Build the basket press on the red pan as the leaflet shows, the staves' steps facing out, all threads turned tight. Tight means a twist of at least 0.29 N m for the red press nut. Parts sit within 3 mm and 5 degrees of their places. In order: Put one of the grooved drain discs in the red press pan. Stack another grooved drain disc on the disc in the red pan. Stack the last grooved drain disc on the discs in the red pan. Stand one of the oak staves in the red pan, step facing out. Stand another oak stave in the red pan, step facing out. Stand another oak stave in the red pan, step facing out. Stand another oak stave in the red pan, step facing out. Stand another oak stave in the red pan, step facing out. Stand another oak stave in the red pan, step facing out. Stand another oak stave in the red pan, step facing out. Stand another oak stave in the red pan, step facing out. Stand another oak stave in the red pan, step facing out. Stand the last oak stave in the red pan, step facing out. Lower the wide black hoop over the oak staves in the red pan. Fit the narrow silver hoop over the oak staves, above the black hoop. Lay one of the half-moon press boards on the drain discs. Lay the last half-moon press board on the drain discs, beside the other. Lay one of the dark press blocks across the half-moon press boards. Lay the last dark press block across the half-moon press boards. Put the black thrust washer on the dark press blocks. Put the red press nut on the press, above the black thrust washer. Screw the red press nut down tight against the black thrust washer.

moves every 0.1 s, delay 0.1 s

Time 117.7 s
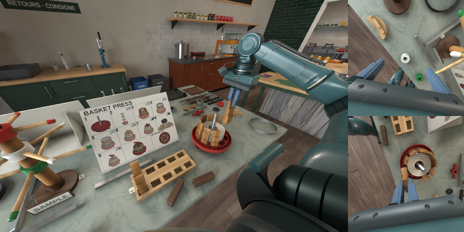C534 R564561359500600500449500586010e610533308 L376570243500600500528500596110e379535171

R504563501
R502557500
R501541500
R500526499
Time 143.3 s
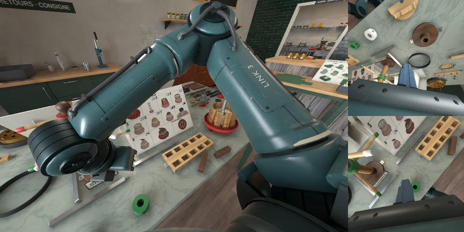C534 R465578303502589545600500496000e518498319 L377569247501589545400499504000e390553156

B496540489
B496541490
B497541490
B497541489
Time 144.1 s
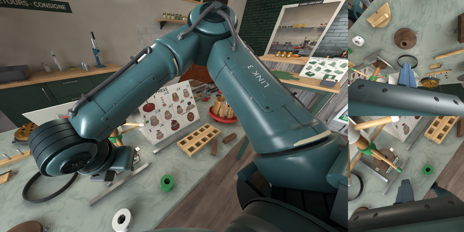C534 R465578303502589545600500496000e518498319 L376569247501589545400499504000e389553156

B497540489
B497539489
B497539490
B497538491
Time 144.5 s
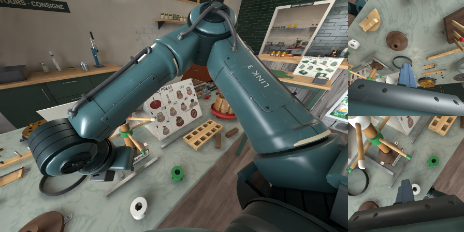C534 R465578303502589545600500496000e517498318 L377569247501589545400499504000e388553155

B497536491
B497535491
B497535490
B497533491
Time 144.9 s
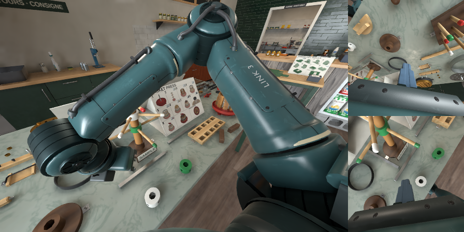C534 R465578303502589545600500496000e518498319 L376569247501589545400499504000e389553156

B497531492
B497530492
B497528493
B498527493
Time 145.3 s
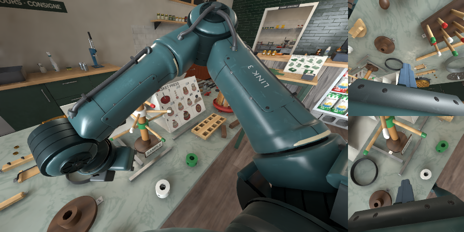C534 R465578303502589545600500496000e518498319 L376569247501589545400499504000e389553156

B498525494
B498523494
B498521494
B499519495
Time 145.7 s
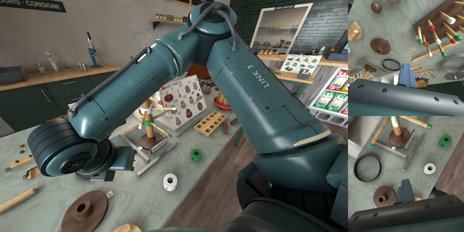C534 R465578303502589545600500496000e518498319 L377569247501589545400499504000e390553156

B499517496
B499515496
B498513496
B499510497
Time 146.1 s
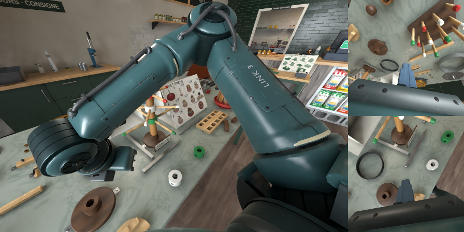C534 R465578303502589545600500496000e519498319 L377569247501589545400499504000e390553156

B499508498
B500506499
B500504499
hold
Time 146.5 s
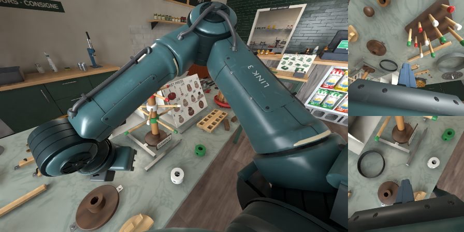C534 R465578303502589545600500496000e518498319 L376569247501589545400499504000e389553156

hold
hold
R498502503 L501503509
R495505507 L501507519
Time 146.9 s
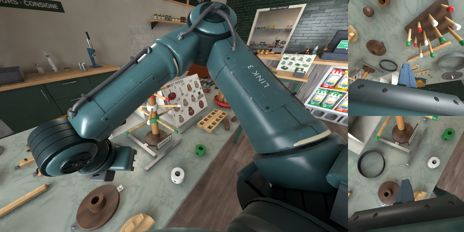C534 R465578303502589545600500496000e518498319 L376569247501589545400499504000e389553156

R492508513 L502513534
R489511517 L503518545
R486514522 L503521553
R484518526 L504522557
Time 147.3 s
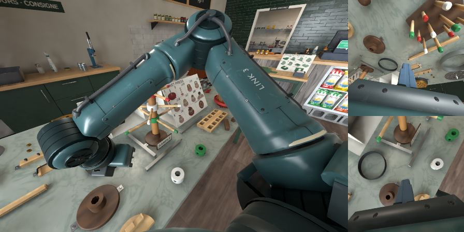C534 R462581306502589545600500496000e517501321 L377573257501589545400499504000e384544163

R482520529 L504523559
R481520530e492515504 L504523560
R481520529 L504523559
R481520529 L504523559
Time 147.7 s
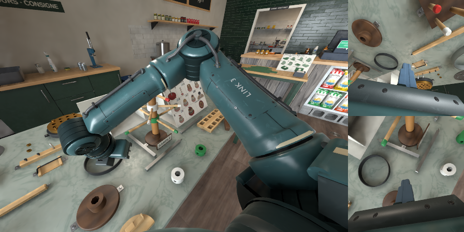C534 R454589319502589545600500496000e514508323 L379584284502589545400500505000e375530185

R481522529 L504523560
R482523528 L504523560
R483525527 L504525559
R484527526e488522500 L504526559
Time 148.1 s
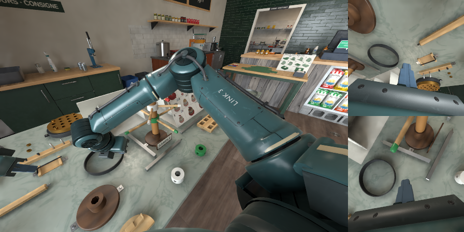C534 R446599332502589545600500496000e510517325 L381594309502589545400500505000e374526212

R486529522 L504527557
R488529517 L504529555501500500500
R492527512 L503532550
R495523507 L503533542
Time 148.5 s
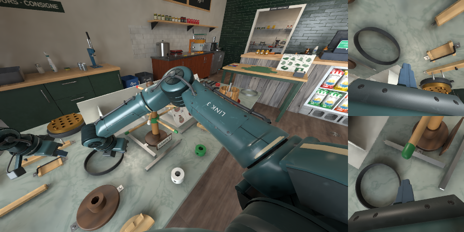C534 R440611341503589545600499495000e505528325 L382606333502589545400500505000e381534237

R498517503 L501528526
R499511500 L500520513
R500505499 L499510504
R500502499 L500504501
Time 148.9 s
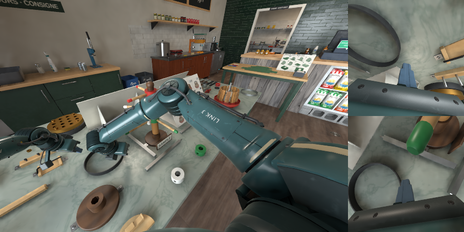C534 R439619343502589545600500496000e503534324 L383618345502589545400500505000e389544250

hold
hold
hold
R500504500 L500505499
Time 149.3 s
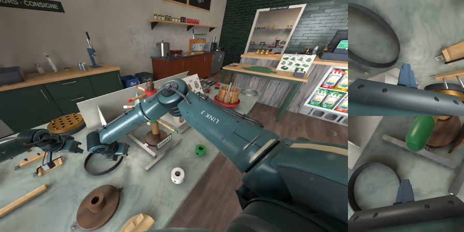C534 R439619343502589545600500496000e503534324 L383619346502589545400500505000e389545251

R500509501 L501511499
R500511501e498503498 L502514498
R500510501e496505498 L502513499
R500511500e498511500 L501514499
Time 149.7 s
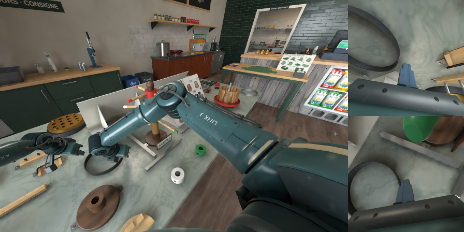C534 R439623343502589545600500496000e503536324 L384623345502589545400500505000e389547251

R500514500e501517502 L500515500
R499510500e502514502 L501511500
R497505500 L503505500
R494501500 L506501499
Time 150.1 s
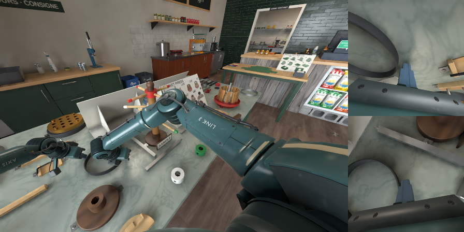C534 R439627343502589545600500496000e503541324 L384628345502589545400500505000e390550251

R491500500 L509500499
R489500501 L511500499
R489500500 L510500500e501494502
R490500499500500501500 L510500501e501496501
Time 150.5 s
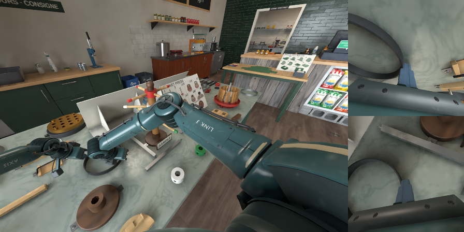C534 R436627344503589545600499495000e500543322 L386629345501589545400499504000e390549251

L512500501500501498500e501498502
hold
L512500502
hold
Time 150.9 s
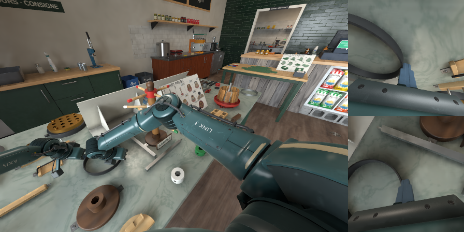C534 R435627344505589545600498494000e499544322 L386629344500589545400498503000e390548252

R493498498 L512499502
R493491497 L512491501
R493480495 L512481498
R494467489500497503500 L513469490500500498500
R495459483500495503500e506468503 L514461481500499498500
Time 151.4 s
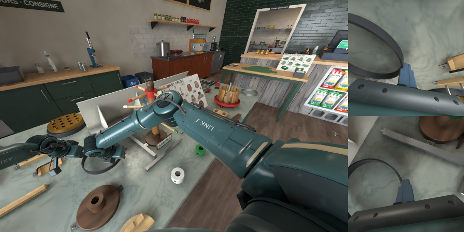C534 R436623343505589545600498494000e500541322 L386623343499589545400498503000e389545250

R496457477500494502500 L515459473500498497500
R497458472500494502500 L516461467500497497500
R497460468500493503500 L516462463500496497500
R498462467500492503500 L517464461500496497500e489469463
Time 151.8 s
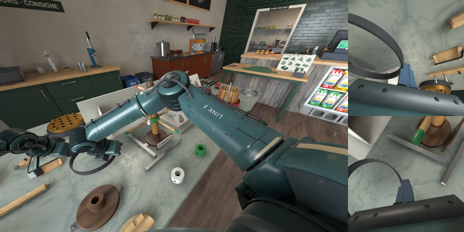C534 R437606334502589546600498500000e503529323 L388607331496589545400498497000e382531239

R498464466500492503500 L517466459500496497500e489479460
R497464465500492503500 L517467458500495497500e489489457
R497466464500493502500 L516467458500495497500
R497466463499492502500e501476490 L517467458500496497500
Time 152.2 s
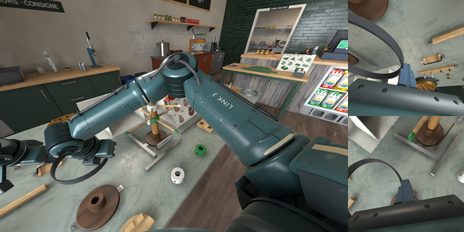C534 R439592320498589546600498509000e506518322 L391593313492589545401498487000e377522222

R497466463499492503500 L517468458500496498500
R497466463499492503500 L517468458500496498500
R497467463499492503500 L517468459500496497500
R496470465499492503500 L516471462501496497500
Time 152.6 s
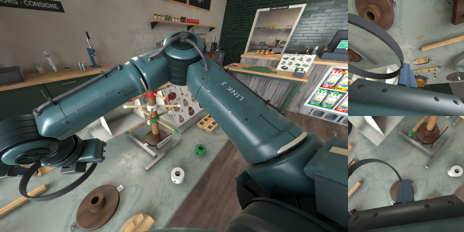C534 R441578306494589545598497518000e506509318 L394579295488589544402497478000e376519203

R495476472499494503500 L515477470501497497500
R494483479499495503500 L513484480
R493491488 L511492491500501497500
hold
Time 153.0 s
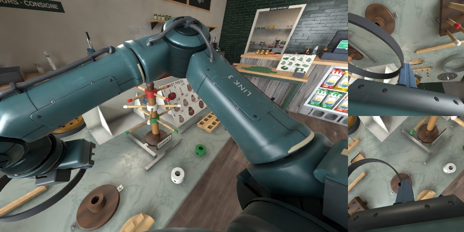C534 R443570297492589545597497524000e506504315 L396571283486589544404498473000e376521190

R492497496
hold
hold
B500498500
B499495500
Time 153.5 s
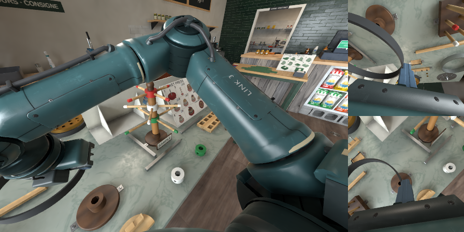C534 R443570296492589545597497524000e506503315 L396571283486589543404498472000e376521189

B498491501
B497488501
B496484501
B495481501
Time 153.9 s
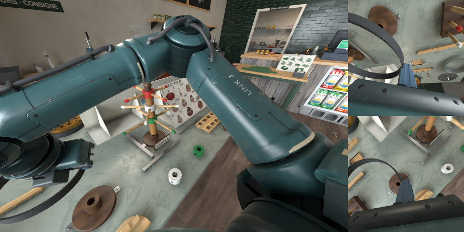C534 R443570296492589545597497524000e506503314 L396571283486589543404498472000e376521189

B494477502
B494474502
B493471502
B493469502
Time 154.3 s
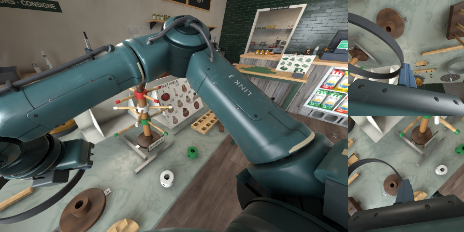C534 R443570297492589545597496524000e505503314 L396571283486589543404498472000e375521189

B492468502
B492466502
B491463502
B491462503
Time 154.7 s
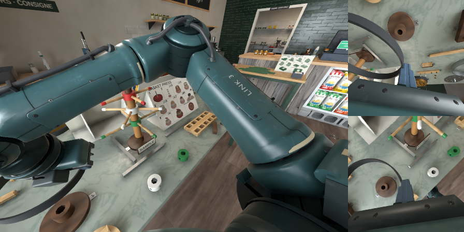C534 R443570296492589545597496524000e505503314 L396571283486589543404498472000e375521189

B490461503
R492498496 B490461503
B491460503
B491460503
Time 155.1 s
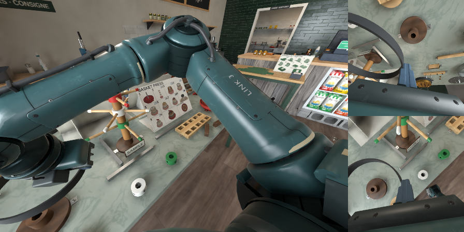C534 R443570296492589545597497524000e504503314 L396571283486589543404498472000e374521189

B491461502
B491462502
B491463502
B491465503
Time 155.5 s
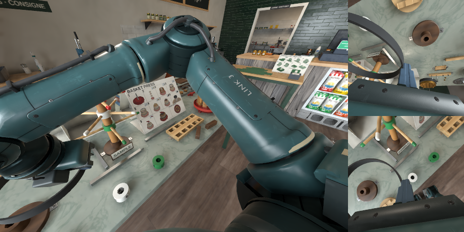C534 R443570296492589545597497524000e504503314 L396571283486589543404498472000e374521189

B492466503
B492468502
B493470502
B493473502
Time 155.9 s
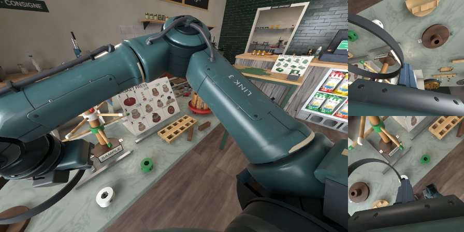C534 R443570296492589545597497524000e506503315 L396571283486589543404498472000e376521189

B494476502
B495479501
B496482501
B497486501
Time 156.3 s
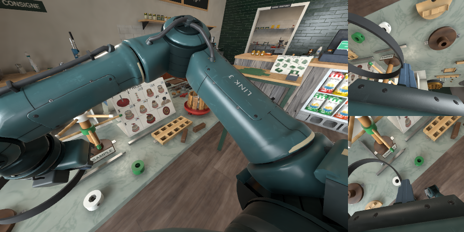C534 R443570296492589545597497524000e505503314 L396571283486589543404498472000e375521189

B497489501
B498493500
hold
B501496501
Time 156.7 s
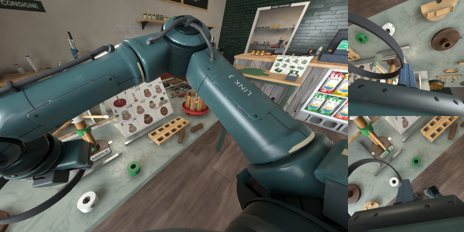C534 R443570296492589545597497524000e506503315 L396571283486589543404498472000e376521189

B503489502
B505481503
B506476503
B506476503
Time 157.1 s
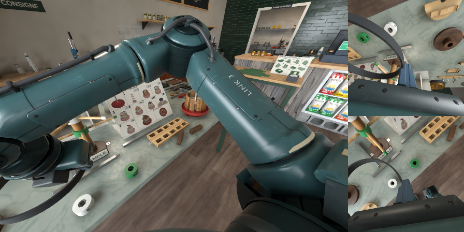C534 R443570296492589545597497524000e505503314 L396571283486589543404498472000e375521188

B505482502
B503491501
hold
hold
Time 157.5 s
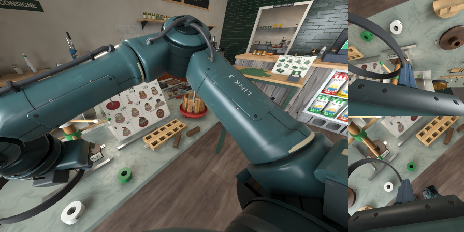C534 R443570296492589545597497524000e506503314 L396571283486589543404498472000e376521189

B500500501
B500498501
B501497500
B501496500
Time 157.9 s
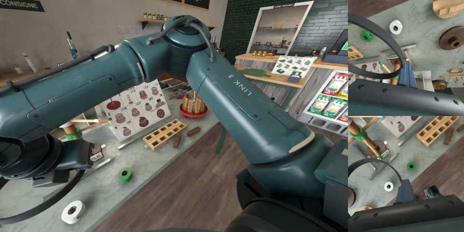C534 R443570296492589545597497524000e506503314 L396571283486589543404498472000e376521189

B501496501
B501495501
B502495501
B502494501
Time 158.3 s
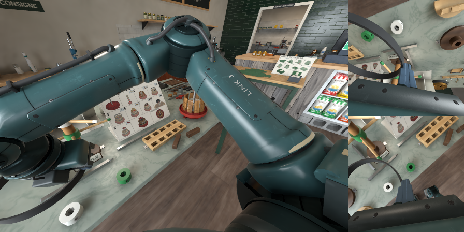C534 R443570296492589545597497524000e506503315 L396571283486589543404498472000e376521189

B502494501
B501493500
B502493501
B502492501
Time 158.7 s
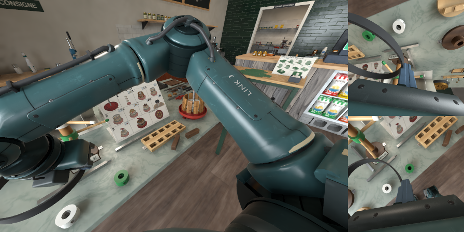C534 R443570296492589545597497524000e506503314 L396571283486589543404498472000e376521189

B502492501
B502492501
B503492501
B503491501
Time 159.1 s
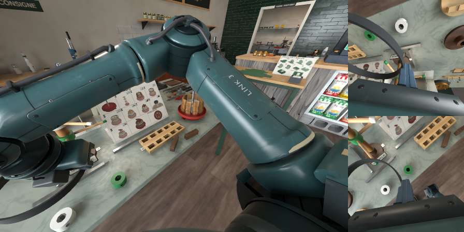C534 R443570296492589545597497524000e506503314 L396571283486589543404498472000e376521189

B502490502
B502490502
B503490501
B503490501
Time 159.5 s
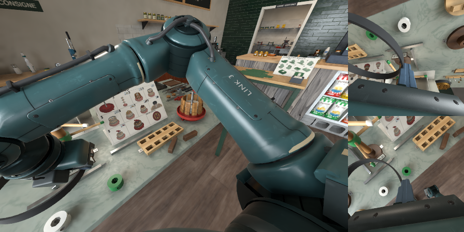C534 R443570296492589545597497524000e506503314 L396571283486589543404498472000e376521189

B503489502
B503489502
B503489501
B503490501
